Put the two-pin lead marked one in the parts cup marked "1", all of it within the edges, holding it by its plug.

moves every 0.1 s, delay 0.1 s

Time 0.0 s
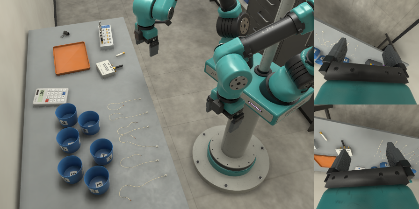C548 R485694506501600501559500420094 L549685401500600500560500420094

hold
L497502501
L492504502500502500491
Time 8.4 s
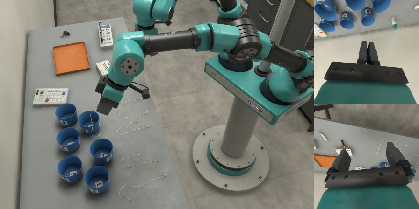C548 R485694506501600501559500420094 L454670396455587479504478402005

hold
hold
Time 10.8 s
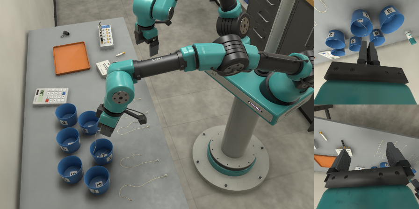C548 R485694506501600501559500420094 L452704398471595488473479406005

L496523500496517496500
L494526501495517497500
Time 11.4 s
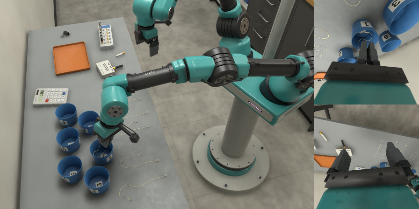C548 R485694506501600501559500420094 L448720398473596489438473426005

L491526500494517500500
L490526500494516501500
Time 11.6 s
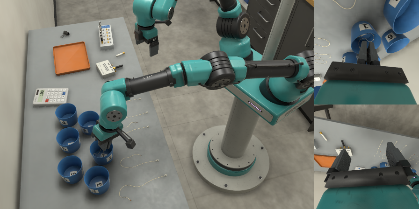C548 R485694506501600501559500420094 L446725398471595488429471436005

L491524501494514501500
L492520500495512501500
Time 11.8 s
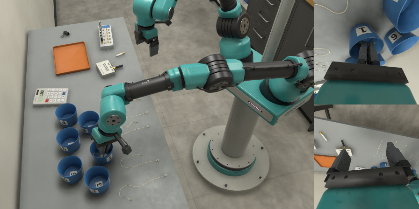C548 R485694506501600501559500420094 L444731398470594487423468445005

L494514500497509501500
L496510500498506501500
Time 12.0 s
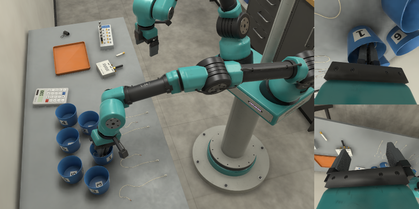C548 R485694506501600501559500420094 L443734398468594487419466452005

hold
hold
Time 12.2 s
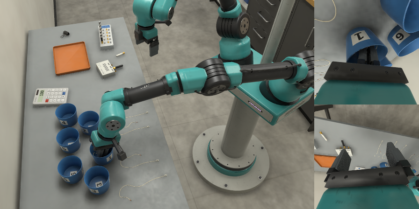C548 R485694506501600501559500420094 L442735398467594487418465454005

hold
hold
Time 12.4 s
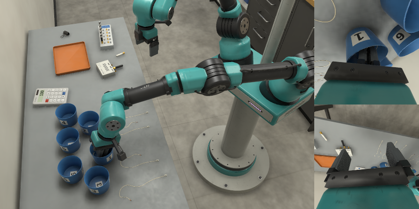C548 R485694506501600501559500420094 L442735398467594487418465454005

hold
hold
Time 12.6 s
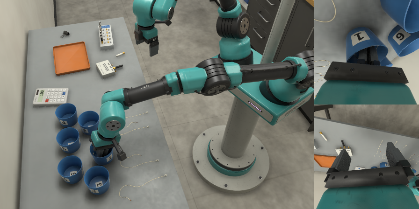C548 R485694506501600501559500420094 L442735398467594487418465454005

hold
hold
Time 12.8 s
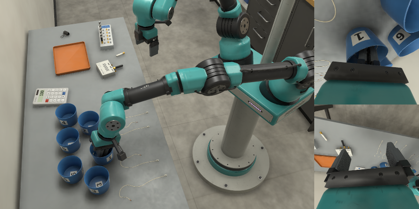C548 R485694506501600501559500420094 L442735398467594487418465454005

hold
hold
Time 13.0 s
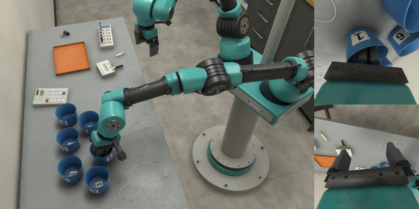C548 R485694506501600501559500420094 L442735398467594487418465454005

hold
hold
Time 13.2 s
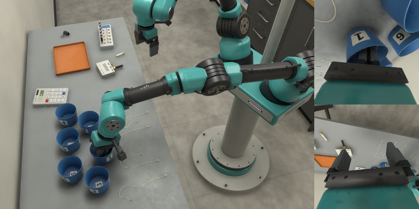C548 R485694506501600501559500420094 L442735398467594487418465454005

L500500500500500500512
hold
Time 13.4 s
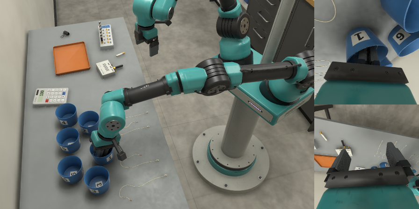C548 R485694506501600501559500420094 L442735398467594487418465454011

hold
hold
